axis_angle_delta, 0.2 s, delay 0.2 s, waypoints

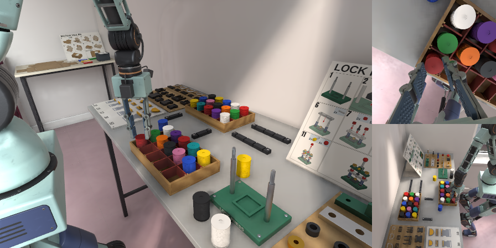R 319 197 856, 0 0 -100, 78 -62 0, 36. Base. Camera 168 -449 1184, 39 81 -43, 89 -46 -5

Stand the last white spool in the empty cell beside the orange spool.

position: 0.0 0.0 0.3; rotation: 0.26 0.64 -0.73 0.6; gripper: 4.7
base: 0.0 0.0 0.0
